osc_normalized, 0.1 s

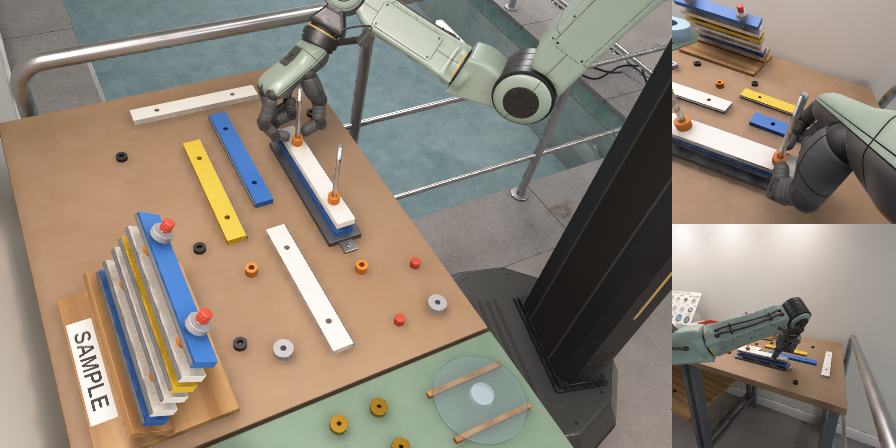R 564 -149 52, -8 36 -93, 98 21 -1, 11, tips 23 33 128, 24 74 131, 8 53 79, -13 51 70. Base. Camera 733 692 812, -20 -63 -75, -98 20 9

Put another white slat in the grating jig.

[0.061, -0.098, 0.029, -0.044, 0.003, -0.179, 0.57, -0.003, -0.021, 0.004, -0.002, 0.022, 0.000, 0.000, 0.002, 0.014, 0.000, -0.001, 0.011, 0.000, 0.000, 0.000]
